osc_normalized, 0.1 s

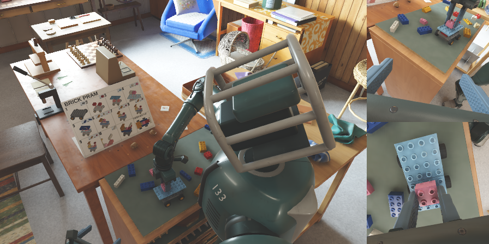R 306 -285 99, 0 0 -100, -55 83 0, 31. L 485 -21 149, -30 -84 -45, -94 34 0, 110. Base. Camera 169 450 1055, 6 -77 -64, -100 -7 -1

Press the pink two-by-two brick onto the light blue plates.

[-0.004, -0.001, -0.008, 0.000, 0.000, 0.000, 0.60, 0.000, 0.000, 0.000, 0.000, 0.000, 0.000, -1.00, 0.000, 0.000, 0.000]
